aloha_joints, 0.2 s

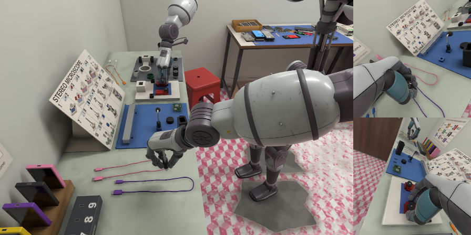R joints 92 67 -113 102 95 -24 -25, 604 -328 859, 1 -1 -100, 63 78 0, 31, tips 21 32 153, 34 83 154, 9 84 154. L joints 101 49 -118 84 99 -25 -9, 778 271 912, 0 0 -100, -78 63 0, 5, tips 21 -44 152, 34 -67 154, 8 -71 153. Torso joints 547. Base. Camera 882 694 1478, -24 -72 -65, -95 32 -1
[1.764, 0.858, -2.052, 1.472, 1.720, -0.439, -0.154, 0.04, 0.021, -0.044, 0.152, 0.034, -0.067, 0.154, 0.008, -0.071, 0.153, 1.602, 1.176, -1.968, 1.788, 1.651, -0.427, -0.438, 0.26, 0.021, 0.032, 0.153, 0.034, 0.083, 0.154, 0.009, 0.084, 0.154, 0.547, 0.000, 0.000, 0.000]

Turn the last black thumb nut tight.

[1.774, 0.862, -2.052, 1.478, 1.715, -0.440, -0.147, 0.00, 0.025, -0.067, 0.143, 0.030, -0.053, 0.148, 0.008, -0.058, 0.147, 1.501, 1.166, -1.813, 1.721, 1.913, -0.578, -0.871, 0.26, 0.021, 0.032, 0.153, 0.034, 0.083, 0.154, 0.009, 0.085, 0.154, 0.546, 0.000, 0.000, 0.000]
